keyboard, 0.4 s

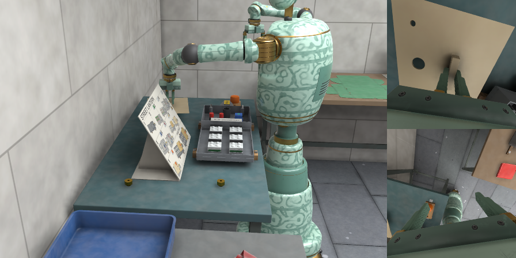R 366 483 2477, -1 100 0, 91 1 42, 110. L -123 697 2027, 0 100 0, 100 0 5, 15. Base. Camera 792, 0 39 92, 100 0 0

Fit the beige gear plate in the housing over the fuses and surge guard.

L> d48 r26 w19 e16 x14
